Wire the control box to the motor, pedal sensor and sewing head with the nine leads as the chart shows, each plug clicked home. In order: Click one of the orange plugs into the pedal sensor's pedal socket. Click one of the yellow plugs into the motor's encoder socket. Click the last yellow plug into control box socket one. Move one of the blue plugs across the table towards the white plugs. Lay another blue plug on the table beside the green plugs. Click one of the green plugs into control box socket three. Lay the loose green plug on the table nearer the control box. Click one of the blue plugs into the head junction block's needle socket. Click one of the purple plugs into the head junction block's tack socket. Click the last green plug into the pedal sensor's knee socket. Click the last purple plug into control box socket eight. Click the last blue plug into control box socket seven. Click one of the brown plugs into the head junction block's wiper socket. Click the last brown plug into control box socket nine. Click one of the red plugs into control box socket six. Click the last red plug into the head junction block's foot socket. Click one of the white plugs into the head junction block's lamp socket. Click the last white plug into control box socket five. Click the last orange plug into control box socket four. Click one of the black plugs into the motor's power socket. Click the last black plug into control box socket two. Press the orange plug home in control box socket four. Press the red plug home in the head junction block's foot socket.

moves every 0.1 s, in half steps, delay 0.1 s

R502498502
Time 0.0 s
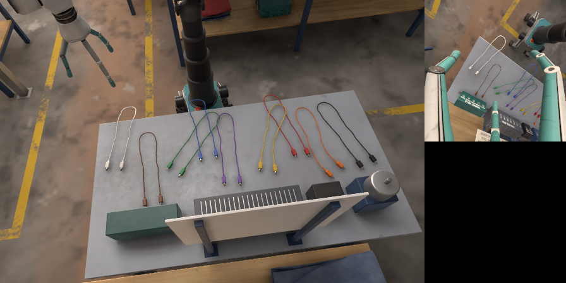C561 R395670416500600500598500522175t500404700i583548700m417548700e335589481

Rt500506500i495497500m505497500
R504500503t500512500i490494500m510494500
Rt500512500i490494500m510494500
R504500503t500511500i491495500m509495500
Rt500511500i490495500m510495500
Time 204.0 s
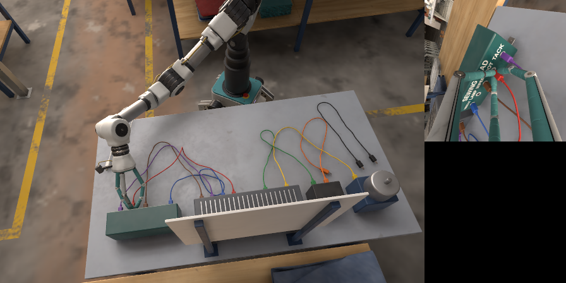C561 R416745316510566425492575565007t500494697i511506699m489503699e447724448

R501498478i466480481m536484481
R501498481i465479481m537483481
R500498484t500516493i464480480m537482480
R504496486t500515494m536483481
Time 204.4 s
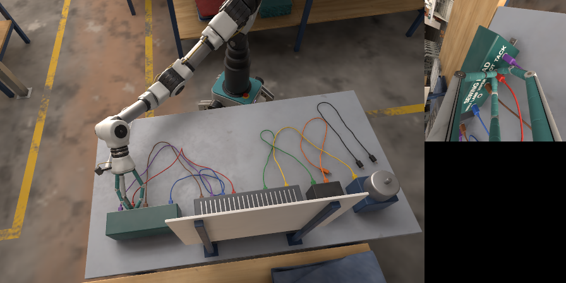C561 R416744315510566425492575565004t500498695i511506699m489504698e447722446

R506498487
R509500488
R505502488
Rt500513495i464481480m537483480
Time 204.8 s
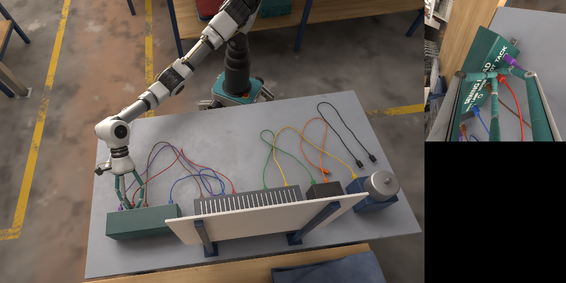C561 R416744314510566426492575566003t500499694i511506699m489504698e447722445

R502502487t500516493i466480482m535482482
hold
hold
hold
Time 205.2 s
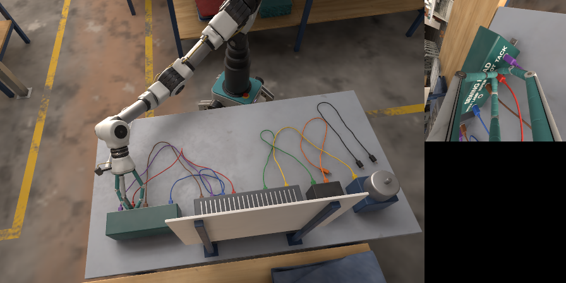C561 R416744314510566425492575565003t500500694i510506699m489504698e447722445

R506506490
R508506490
R508508490
hold
R504504491
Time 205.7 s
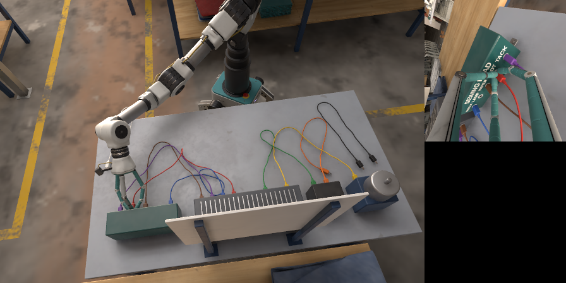C561 R416744314509566425492575565003t500500694i511506699m489504698e448722445

R501502490
hold
R501502490
R498504489
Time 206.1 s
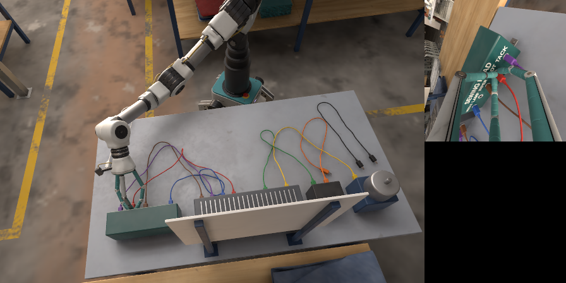C561 R416744314509566425492575565003t500500694i511505699m489504698e447722445

R498506489
R497506490
R498508489e512500488
R501508490
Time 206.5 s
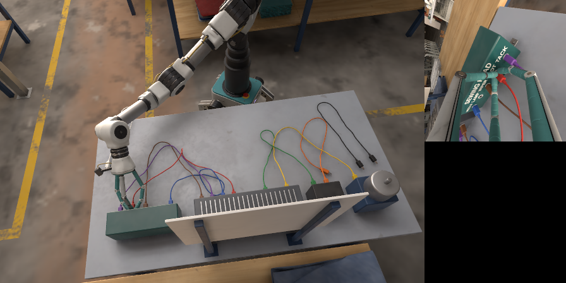C561 R416744314510566425492575565003t500500694i511505699m489504698e448721445

R504510491
hold
R504510491
hold
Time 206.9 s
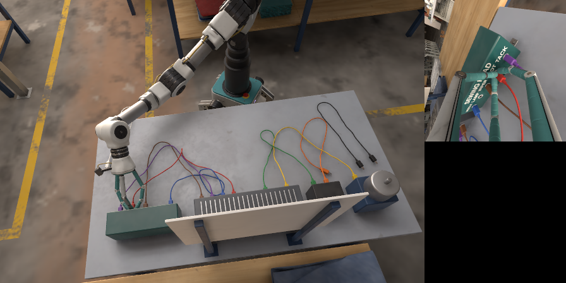C561 R416744314510566425492575565003t500500694i511505699m489504698e448722445

R501506490
hold
hold
hold
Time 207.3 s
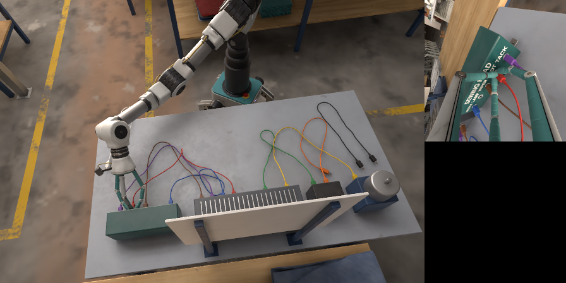C561 R416744314510566425492575565003t500500694i511505699m489504698e448722445

R506508490
R509510488
hold
hold
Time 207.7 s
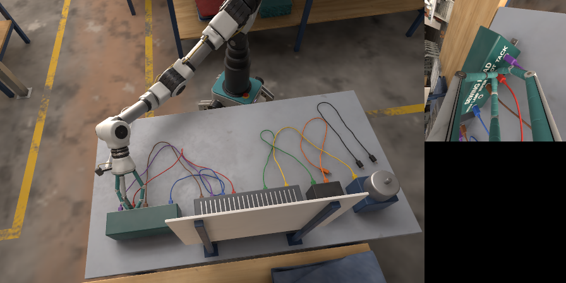C561 R416744314509566425492575565003t500500694i511505698m489504698e448722445

R505508488
R502506487
R500504488
hold
R498508489
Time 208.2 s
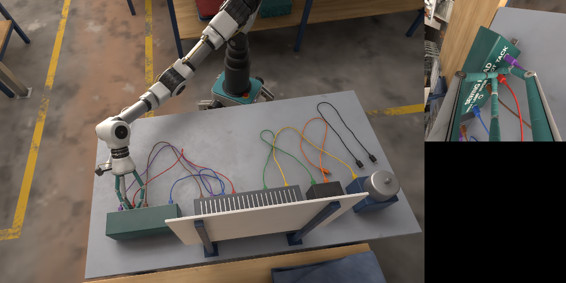C561 R416744314509566425492575565003t500501694i511505698m489504698e448722444

R497510488
hold
R497512488
R500514488
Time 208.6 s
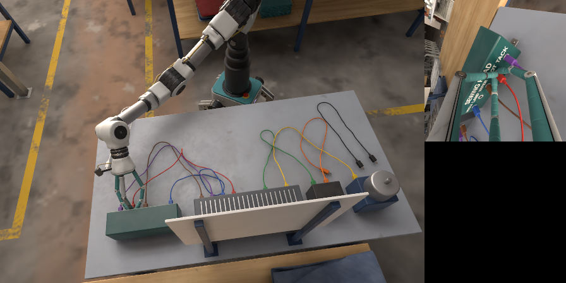C561 R416744314510566425492575565003t500501693i511505698m489504698e448722444

R504516491
hold
hold
R502510492500500500500
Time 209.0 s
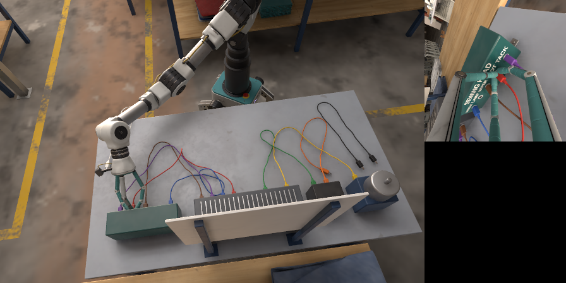C561 R416744313510565425492576565003t500500694i511505699m489504698e448722444

R502508492
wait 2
R507510489
R510510485
hold
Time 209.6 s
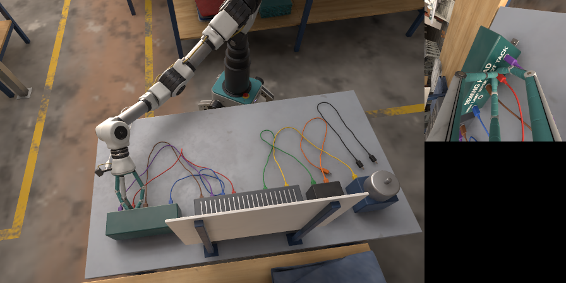C561 R416744313510565425492576565003t500500694i511505699m489504698e448722444

hold
R505508485
R503506485
R501504486
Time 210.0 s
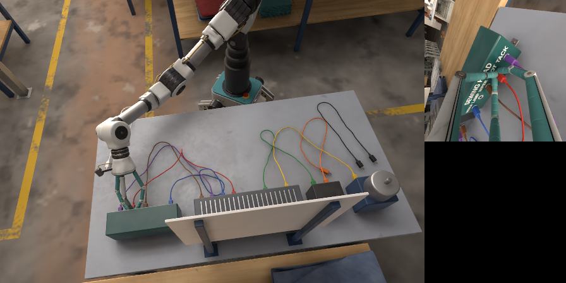C561 R416744313510565425492576565003t500501694i511505699m490504698e448722444

hold
R499508487
R496512486
hold
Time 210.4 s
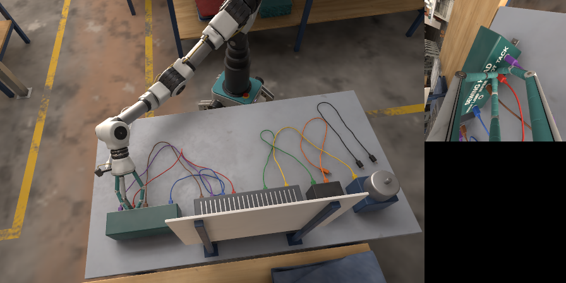C561 R416744313510566425491575565004t500501694i511505699m489505698e448721444

hold
R501514486
R505516485
hold
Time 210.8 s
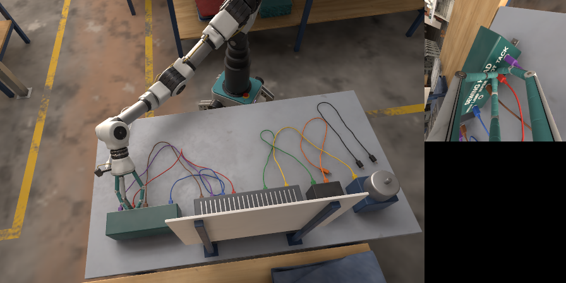C561 R416744313510565425491576565003t500501693i511505698m489505698e448721444

hold
R504514486
R503512485
hold
hold
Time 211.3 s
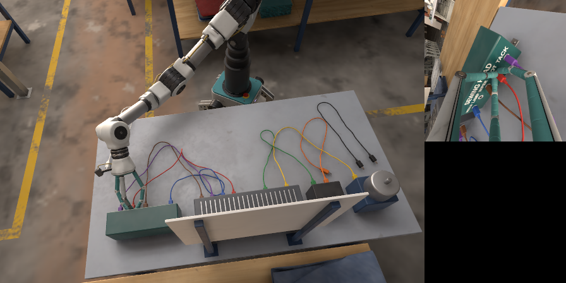C561 R416744313510565425492576565003t500501693i511505698m489504698e448721444

R500506500t500513495i467482483m533482483
R500500512t500509496i476487489m525487489
R499498514t500503499i492496497m509496497
R499498514t500501499i500501500m500501500
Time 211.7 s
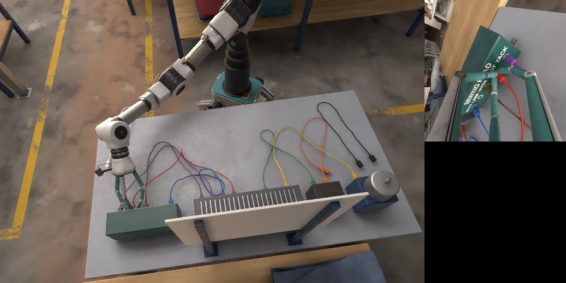C561 R416744314510565425491576565003t500499694i511504699m489503698e448722445

R501498513t500500499i501502500m499502500
R501496513t500500499i501502500m499503500
Rt500499500i501502500m499503500
R501492509t500493501i504504500m496504500
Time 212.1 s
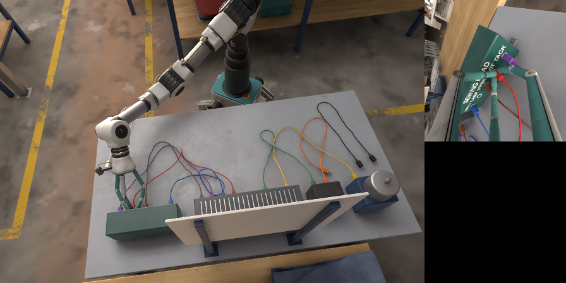C561 R416745315510565425492576565008t500497694i513506699m487505699e447724447

R501490506t500486504i504504500m495505500
R501484509t500486504m497503500
R498472520t500491503e500498500
R495460538t500495502
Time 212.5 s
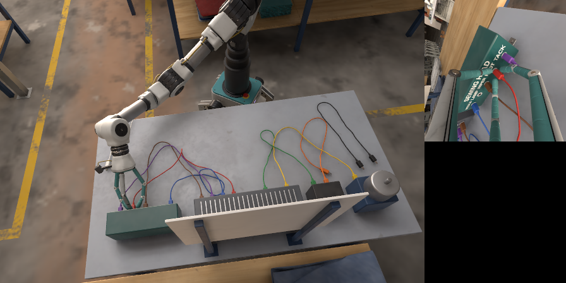C561 R416743316510565425492576565025t500484698i517510699m482510699e447724448

R488448563500502500500
R481446586502504499500
R470452603503506501500m500501500
R465464614504508500500e475518564
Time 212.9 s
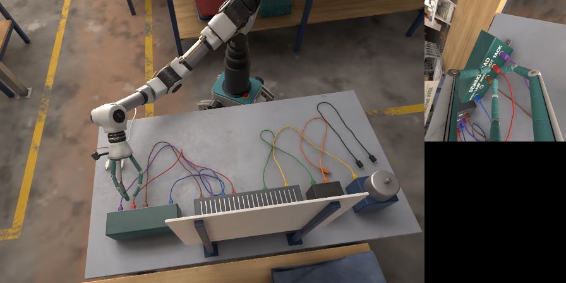C561 R413735327508566425493575565027t500480699i517510699m482510699e444726454

R460478617504510500500e479522566
R456488619504510500500e483524566
R453494618504508500500e482520568
R453498618504508500500e483518570
